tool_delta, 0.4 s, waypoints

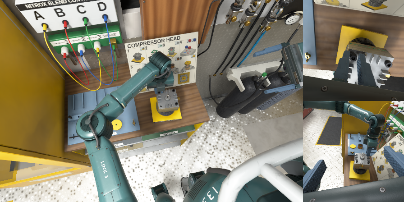R 349 412 291, -95 29 -13, -22 -31 92, 110. L 36 657 360, 2 100 2, 99 -2 12, 16. Base. Camera 807, 0 91 42, 100 0 0

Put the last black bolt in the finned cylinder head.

L498485482501500505500 B500500500
